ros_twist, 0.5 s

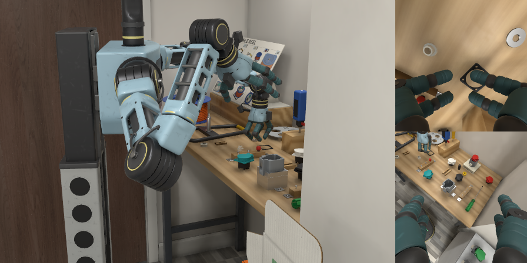R 353 -240 336, 52 53 -67, 81 -56 19, 112, tips 19 -66 131, 19 66 131, -19 66 131, -19 -66 131. L 477 310 30, -2 2 -100, 64 77 0, 22, tips 19 19 109, 19 -19 109, -19 -19 109, -19 19 109. Base. Camera 144 -1435 575, 6 96 -28, 100 -6 -1

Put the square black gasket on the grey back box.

right_twist: {linear: {x: 0.000, y: 0.000, z: 0.000}, angular: {x: 0.00, y: 0.00, z: 0.00}}
right_gripper: {position: 0.112}
right_thumb: {thumb_x: 0.000, thumb_y: 0.000, thumb_z: 0.000}
right_index: {index_x: 0.000, index_y: 0.000, index_z: 0.000}
right_middle: {middle_x: 0.000, middle_y: 0.000, middle_z: 0.000}
right_ring: {ring_x: 0.000, ring_y: 0.000, ring_z: 0.000}
left_twist: {linear: {x: -0.001, y: 0.003, z: -0.009}, angular: {x: 0.00, y: -0.01, z: 0.03}}
left_gripper: {position: 0.022}
left_thumb: {thumb_x: 0.000, thumb_y: 0.000, thumb_z: 0.000}
left_index: {index_x: 0.000, index_y: 0.000, index_z: 0.000}
left_middle: {middle_x: 0.000, middle_y: 0.000, middle_z: 0.000}
left_ring: {ring_x: 0.000, ring_y: 0.000, ring_z: 0.000}
cmd_vel: {linear: {x: 0.000, y: 0.000}, angular: {z: 0.000}}
